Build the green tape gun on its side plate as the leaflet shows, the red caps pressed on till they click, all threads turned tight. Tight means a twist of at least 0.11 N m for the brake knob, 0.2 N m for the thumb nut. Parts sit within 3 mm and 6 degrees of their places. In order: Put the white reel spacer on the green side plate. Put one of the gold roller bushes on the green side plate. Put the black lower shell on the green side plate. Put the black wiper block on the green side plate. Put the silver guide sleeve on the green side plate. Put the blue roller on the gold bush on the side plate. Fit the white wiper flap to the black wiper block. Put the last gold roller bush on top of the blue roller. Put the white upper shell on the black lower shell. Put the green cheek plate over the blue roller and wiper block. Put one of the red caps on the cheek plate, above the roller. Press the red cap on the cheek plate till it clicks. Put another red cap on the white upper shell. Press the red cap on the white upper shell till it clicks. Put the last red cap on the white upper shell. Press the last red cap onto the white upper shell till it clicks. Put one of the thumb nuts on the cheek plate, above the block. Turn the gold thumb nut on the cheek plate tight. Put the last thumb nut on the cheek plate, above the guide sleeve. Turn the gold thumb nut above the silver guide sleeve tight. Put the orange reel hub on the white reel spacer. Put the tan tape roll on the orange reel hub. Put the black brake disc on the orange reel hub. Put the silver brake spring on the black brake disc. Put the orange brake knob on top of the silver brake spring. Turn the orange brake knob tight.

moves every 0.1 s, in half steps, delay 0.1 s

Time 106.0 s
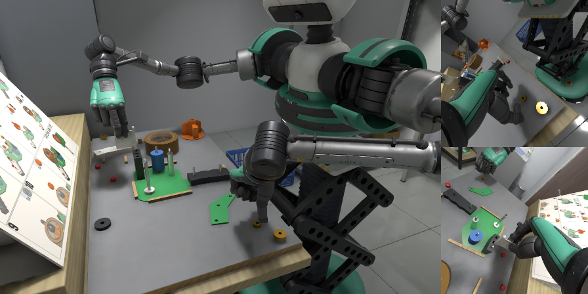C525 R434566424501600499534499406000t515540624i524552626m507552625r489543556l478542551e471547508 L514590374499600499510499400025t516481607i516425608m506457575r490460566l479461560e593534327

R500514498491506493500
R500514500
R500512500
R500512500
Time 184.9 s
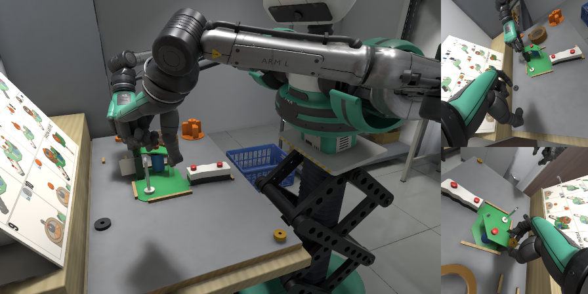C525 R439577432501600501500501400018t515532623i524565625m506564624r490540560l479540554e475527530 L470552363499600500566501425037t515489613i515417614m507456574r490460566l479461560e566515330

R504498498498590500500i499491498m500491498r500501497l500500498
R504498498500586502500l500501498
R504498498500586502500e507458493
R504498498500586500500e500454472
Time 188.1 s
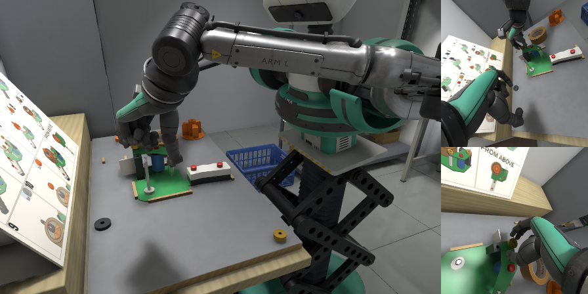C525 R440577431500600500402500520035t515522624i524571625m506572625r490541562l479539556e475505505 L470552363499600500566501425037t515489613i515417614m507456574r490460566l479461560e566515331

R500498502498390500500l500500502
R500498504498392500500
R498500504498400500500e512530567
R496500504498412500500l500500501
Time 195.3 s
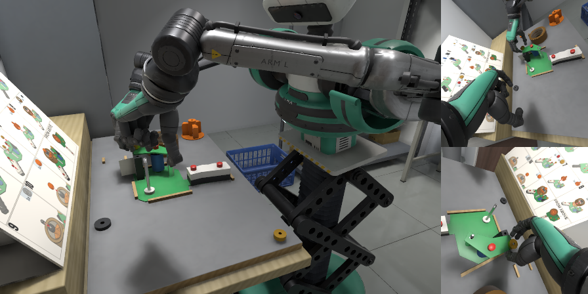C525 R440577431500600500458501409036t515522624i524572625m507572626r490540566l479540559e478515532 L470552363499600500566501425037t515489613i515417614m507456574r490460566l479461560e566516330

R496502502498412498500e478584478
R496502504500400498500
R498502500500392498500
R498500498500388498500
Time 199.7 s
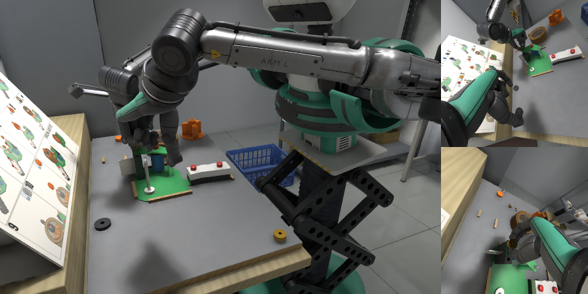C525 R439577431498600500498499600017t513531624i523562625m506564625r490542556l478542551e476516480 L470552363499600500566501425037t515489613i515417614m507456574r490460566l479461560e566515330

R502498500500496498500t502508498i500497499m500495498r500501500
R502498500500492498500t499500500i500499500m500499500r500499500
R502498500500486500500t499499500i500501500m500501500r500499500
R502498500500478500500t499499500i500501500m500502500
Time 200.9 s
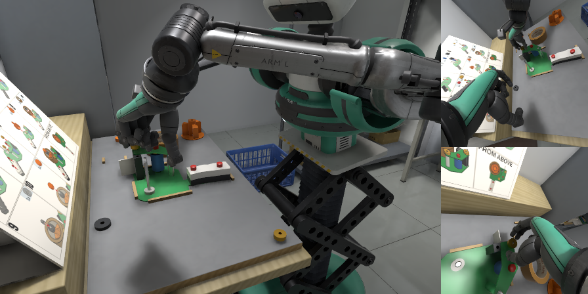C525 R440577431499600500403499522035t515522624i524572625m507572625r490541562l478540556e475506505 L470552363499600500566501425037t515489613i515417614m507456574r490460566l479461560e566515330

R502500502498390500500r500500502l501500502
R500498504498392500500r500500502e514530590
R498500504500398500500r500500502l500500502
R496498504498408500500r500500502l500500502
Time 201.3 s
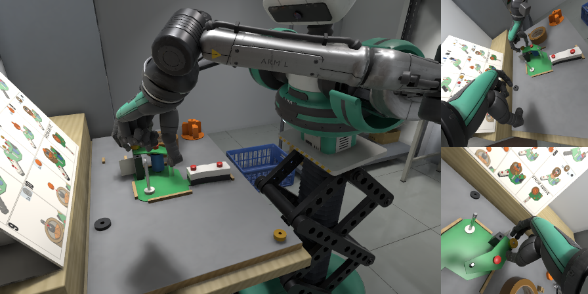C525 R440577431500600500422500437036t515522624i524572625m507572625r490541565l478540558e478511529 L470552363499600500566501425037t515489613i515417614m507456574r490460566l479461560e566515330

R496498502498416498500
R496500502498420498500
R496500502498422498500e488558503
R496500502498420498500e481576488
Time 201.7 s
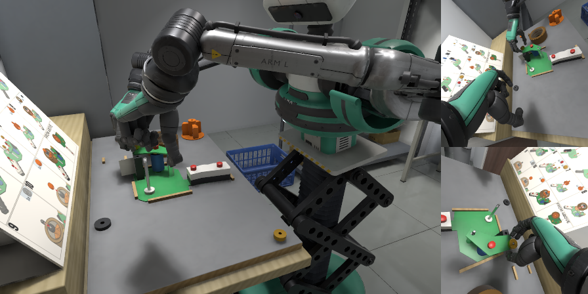C525 R440577431500600500466500406036t515522624i524572625m507572625r490541566l478539559e478517533 L470552363499600500566501425037t515489613i515417614m507456574r490460566l479461560e566515330

R496502504500410498500e477578468
R496502502500396498500
R498502500500388498500
R498498496500386500500e475512391
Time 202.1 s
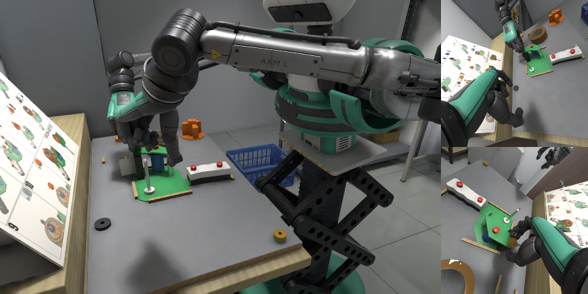C525 R439577432501600500535500406036t515522624i524572625m507572625r490541566l478539559e473531526 L470552363499600500566501425037t515489613i515417614m507456574r490460566l479461560e566516330

R498500496500386500500
R500498496502390498500e493488365
R502498498502424498500
R502496498502468500500
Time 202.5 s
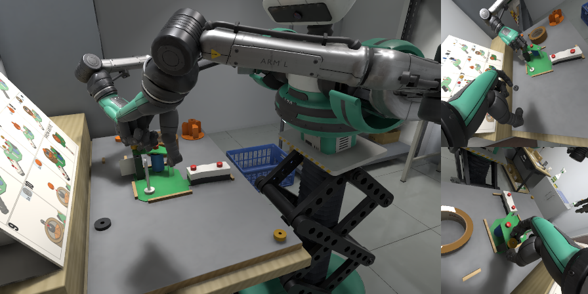C525 R439576431501600499593499463036t515522624i524572625m507572625r490541566l478539559e470532498 L470552363499600500566501425037t515489613i515417614m507456574r490460566l479461560e566515330

hold
R500500502
Rt500501500i500499500m500498500
R500498500500504500500t500507500i500493500m500492500
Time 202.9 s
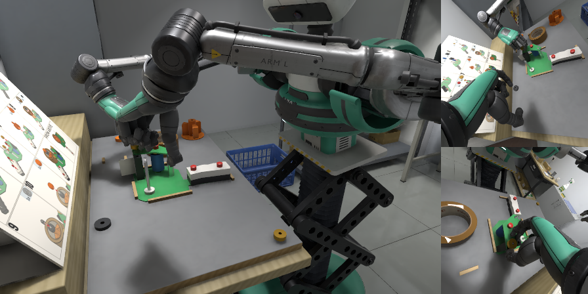C525 R439577431501600500594500466035t515522624i524572625m506572625r490541566l478539559e470532496 L470552363499600500566501425037t515489613i515417614m507456574r490460566l479461560e566515330

R500498500500508500500t500511500i500489500m500488500
R500500502502512502500t500511500i500489500m500489500
R500500502502516502500t500503500i500495500m500497500
R498500504500520500500i499498499m500497498
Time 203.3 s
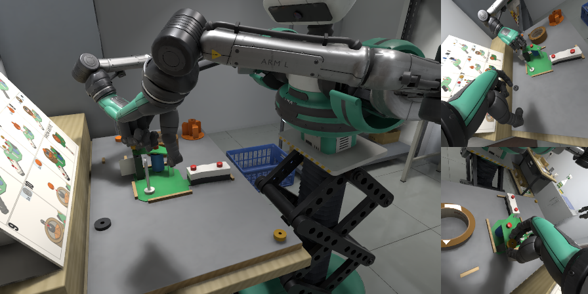C525 R439576431500600501592500460019t514529625i524564626m507563626r490541566l478539559e470532498 L470552363499600500566501425037t515489613i515417614m507456574r490460566l479461560e566515330

R498502504500526500500t502509497i499495498m499494497r500500498l501500499
R498502504500556500500t503517495i498492497m499490496r500500497l501500497e502496568
R500500504500590502500t503519494i498490497m499489495
R499500506500608500500r500500497
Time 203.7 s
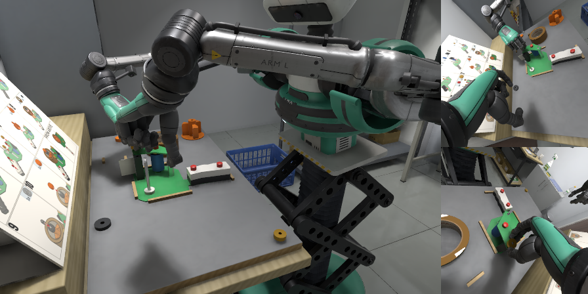C525 R439577431500600501567501426017t515531624i524564625m506563625r490541563l479540557e470532512 L470552363499600500566501425037t515489613i515417614m507456574r490460566l479461560e566516330

R499500506498612500500m500490496r500500497l501500498e525484607
R502500504498608502500t503516495l501500498
R502498502498600502500r500500497l500500498e528456567
R502498502498594500500l500500498
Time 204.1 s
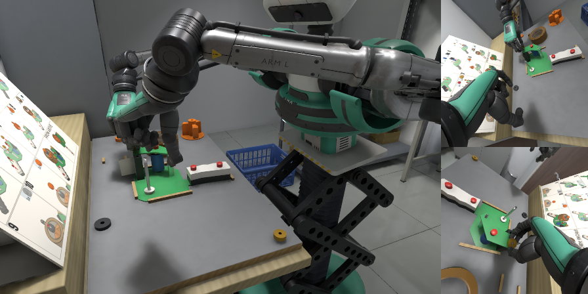C525 R439577431500600501496501400017t515531624i524564625m506563625r490540561l479540555e475526530 L470552363499600500566501425037t515489613i515417614m507456574r490460566l479461560e566515330

R504500502498588500500
R504500500498586502500r500501497l500501498
R504498500498586502500e507454491 Le500500500
R504498500500588500500
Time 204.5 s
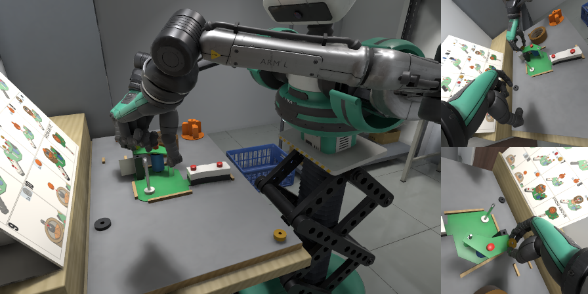C525 R439577432500600499437500423017t515531624i524564625m506563625r490541557l478540552e478518533 L470552363499600500566501425037t515489613i515417614m507456574r490460566l479461560e566515330

R504498498500592500500t502516495r500501499l500501499e492462453
R502498498500602502500
R502498496500610502500e484470410
R500498496502614500500r499501499l500501499
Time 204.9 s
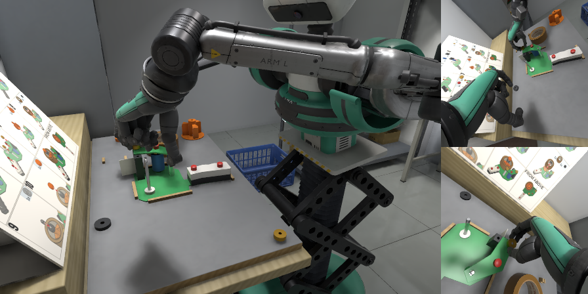C525 R439577432500600499403500475017t515531624i524564625m506563625r490542557l478541552e476512525 L470552363499600500566501425037t515489613i515417614m507456574r490460566l479461560e566515330

R500498496502614500500e489484389
R500500498502614502500
R498500498502614502500e499508398
R498500500502614500500e505514400
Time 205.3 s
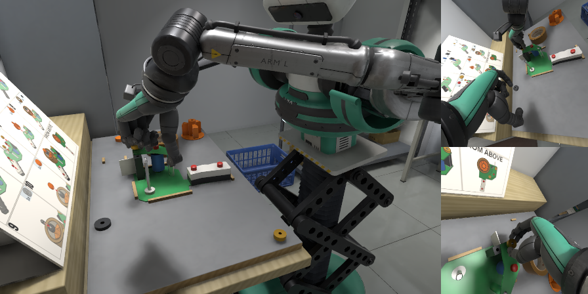C525 R439577431499600499416499555017t514531624i524563625m506562625r489542556l478542551e474510503 L470552363499600500566501425037t515489613i515417614m507456574r490460566l479461560e566515330

R498500500502614500500e510512403
R498500500502614500500t502518494r500501500
R498498500500600500500
R498500502500558500500
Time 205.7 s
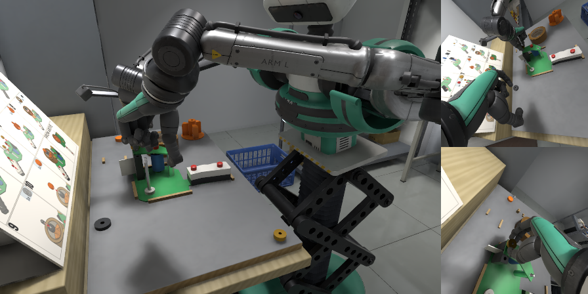C525 R439577431498600500491500600017t514531624i523563625m506562625r490543556l478542551e475516481 L470552363499600500566501425037t515489613i515417614m507456574r490460566l479461560e566516330

R500500502500520500500
hold
hold
hold
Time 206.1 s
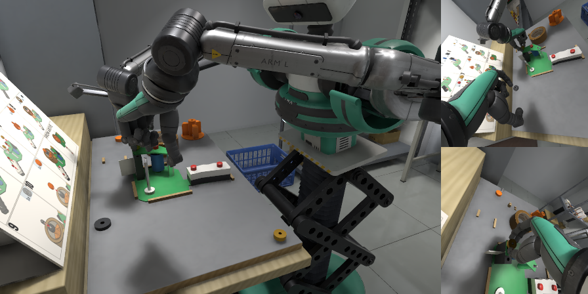C525 R439577431498600500500500600017t513530624i523563625m506562625r490543556l478542551e475517480 L470552363499600500566501425037t515489613i515417614m507456574r490460566l479461560e566515330

R500500500500494500500t504516495i499492498m499492497
R500500502500488500500t502507498i500496499m500496499e502488504
R500498500500482500500t500499500i499500500m501500500
R500498500500472500500t499499500i500501500m501501500
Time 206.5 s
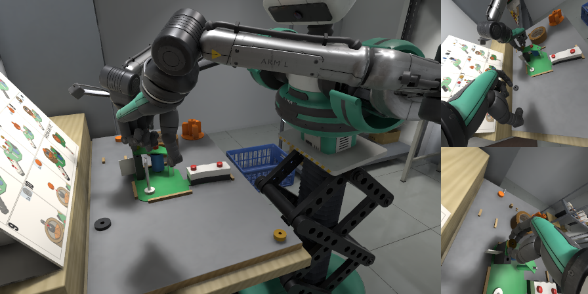C525 R439577431498600500492499600019t515529624i524563626m506562626r490543556l478542551e476515481 L470552363499600500566501425037t515489613i515417614m507456574r490460566l479461560e566515330

R498500500500438500500t499499500i500502500m500502500
R500500498500406500500t499498500i500502500m500503500
R502498498500390500500t499496500i500504500m500504500e498462572
R504498500500386500500t500493500i500507500m500508499r500498503l501498503
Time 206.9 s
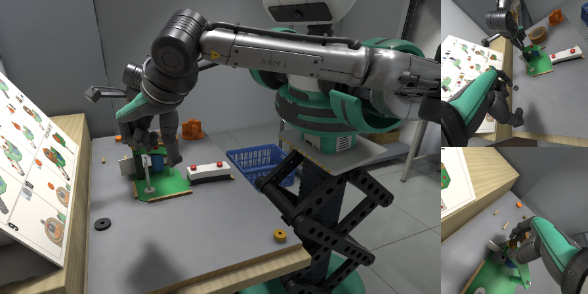C525 R439577431499600500445499583023t514527624i524566626m507566626r490543556l478542551e475511488 L470552363499600500566501425037t515489613i515417614m507456574r490460566l479461560e566515330

R504498502500386500500t501495500r500499503l501497504e502476595
R502498502498388500500m500504500r500498506l500498504
R502498502498388500500l501498504e509500607
R502500502498388500500
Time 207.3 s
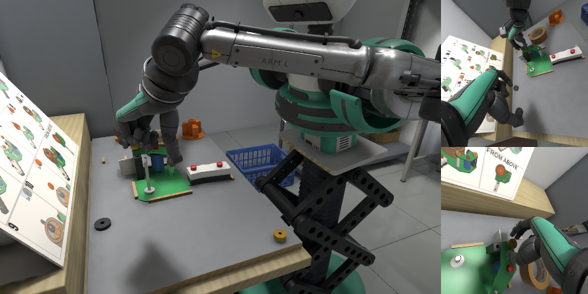C525 R439577431499600499401500514035t514522624i524572626m507573625r490541561l478540555e475506507 L470552363499600500566501425037t515489613i515417614m507456574r490460566l479461560e566515330

R502500502498390500500r500500502l501499503
R500500502498392500500r500500502e515530584
R498500504498402500500r500500502
R496498504498414500500r500500502l500500501
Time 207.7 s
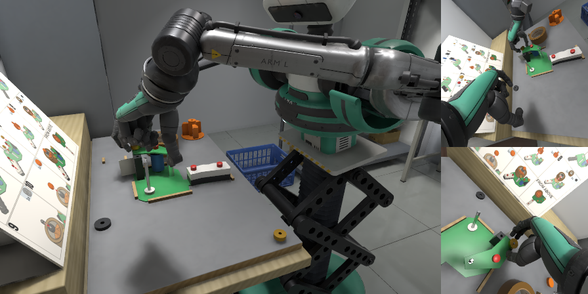C525 R440577431500600500422500438035t515522624i524572626m507572626r490541564l479538558e478511527 L470552363499600500566501425037t515489613i515417614m507456574r490460566l479461560e566515330

R496498504498420500500l500501501
R496500502498422500500
R496500502500420498500r500499501e484568497
R494500501500414498500e476586476
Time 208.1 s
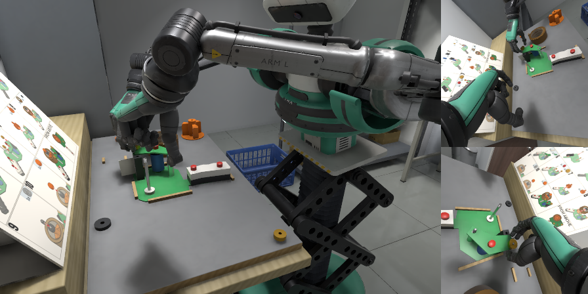C525 R440577431500600500471499404035t515522624i524572626m507572626r490541565l478539559e478518533 L470552363499600500566501425037t515489613i515417614m507456574r490460566l479461560e566516330

R496502504500402498500
R498502502500392498500
R498500498500388498500
R498500498500386498500
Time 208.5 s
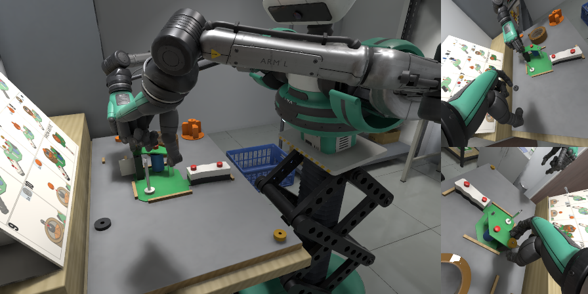C525 R439577432500600500552500415035t515522624i524572626m507572626r490540566l478539559e471533518 L470552363499600500566501425037t515489613i515417614m507456574r490460566l479461560e566515330

R500500496500386500500e487494372
R502500496502402500500
R500496498502446500500
hold
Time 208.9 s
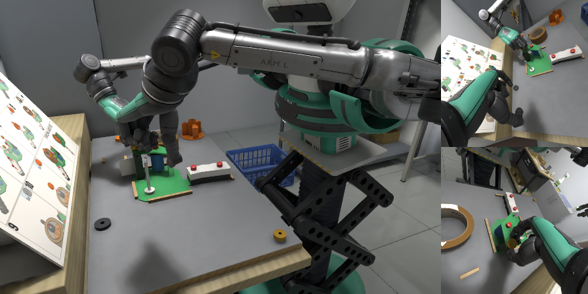C525 R439577431501600499593499463035t515522624i524572626m507572626r490540566l478539559e470533500 L470552363499600500566501425037t515489613i515417614m507456574r490460566l479461560e566516330

R500498504502498500500
hold
hold
R500500498502504500500t500504500i500495500m500495500
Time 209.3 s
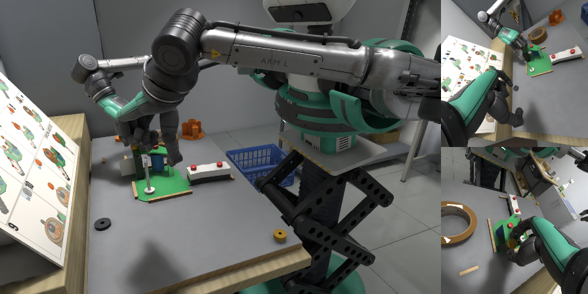C525 R439577431501600500594499465035t515522624i524572626m507572626r490540566l478539559e470533496 L470552363499600500566501425037t515489613i515417614m507456574r490460566l479461560e566516330

R500500500502510500500t500510500i500489500m500489500
R500500502502514502500t500511500i500488500m500488500
R500498502500516502500t501501500i500498499m500498499
R500498502500520500500t501504498i499498498m499498497r500501499l500500499
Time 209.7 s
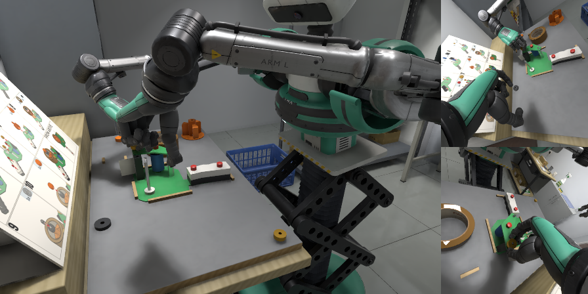C525 R439577431500600501591500458020t514530624i524564626m507565627r490540566l478539559e470533498 L470552363499600500566501425037t515489613i515417614m507456574r490460566l479461560e566516330

R498500502500530500500t502512496i498495497m499494496r500500497l501500497e499494534
R498500502500562500500t502517494i499492497m499491496
R500498504500594502500t502514496i499491498m500493498r500500497
R502498504498610502500t501514496i499489498m500492498r500500497l501501498e518490616
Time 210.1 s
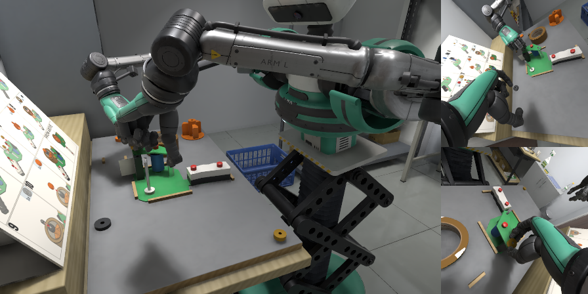C525 R439577431500600502564501423017t516532623i524564625m506564624r490540563l479539556e470532513 L470552363499600500566501425037t515489613i515417614m507456574r490460566l479461560e566515330

R502498502498612502500l501501498
R502498502498604500500i498490497m500492497r500500497l500500498e529470585
R502498500498598500500r500500497l500500498e525458558
R502498500498592502500
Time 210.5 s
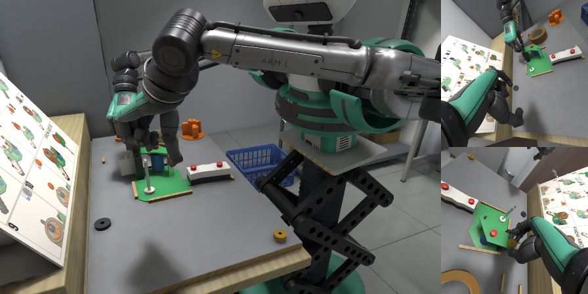C525 R439577431501600501501501400017t515532623i525563625m506563625r490540560l479540554e474528528 L470552363499600500566501425037t515489613i515417614m507456574r490460566l479461560e566515330

R504498500498588502500t502515495r500501497l500501498e516456521
R504498500498586502500
R504498498500588500500e503456484
R502498498500590500500r500501499l500501499e497456466
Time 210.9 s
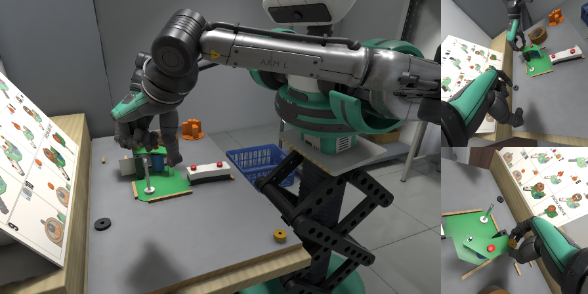C525 R439577431501600499439500420017t514532623i524563625m506564625r490541557l478541552e478520533 L470552363499600500566501425037t515489613i515417614m507456574r490460566l479461560e566516330

R502498498500594502500
R502498496502602502500e484470424
R502498496502610500500t503515495r500501499
R500498496502612500500e487476395
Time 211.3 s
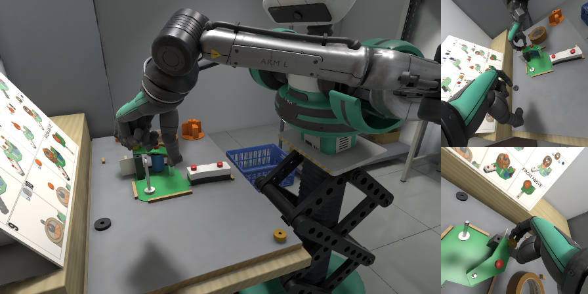C525 R440577431500600499402500480017t514531623i524563625m506564625r490541557l478542551e476512523 L470552363499600500566501425037t515489613i515417614m507456574r490460566l479461560e566516330

R500498496502612500500
R500498498502614502500
R500498498502614500500e499514394
R500498498502612498500e507508398
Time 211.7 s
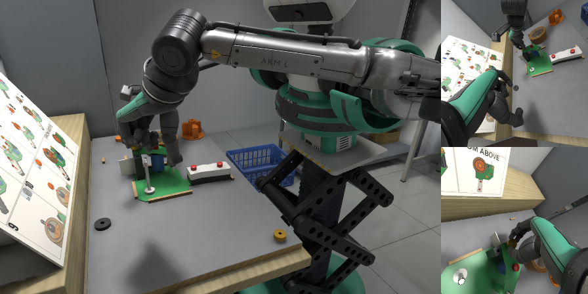C525 R439577431498600499419499559017t515531623i524563625m506563624r490542556l478542551e473510502 L470552363499600500566501425037t515489613i515417614m507456574r490460566l479461560e566515330

R500498500502612498500e512512407
R500498500502612500500
R500498500502588500500
R500498500502544498500
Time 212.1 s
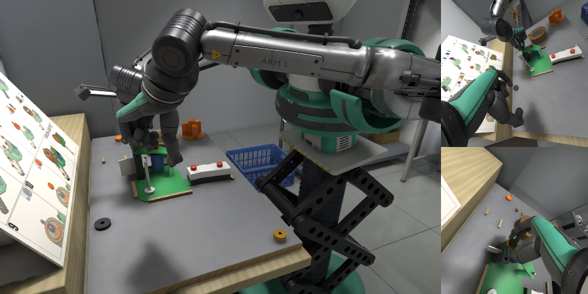C525 R439577431498600500487499599017t514531623i524563625m506563624r490542556l478542551e475514483 L470552363499600500566501425037t515489613i515417614m507456574r490460566l479461560e566515330

hold
hold
hold
R502498500500494500500t502508498i499495499m500496499
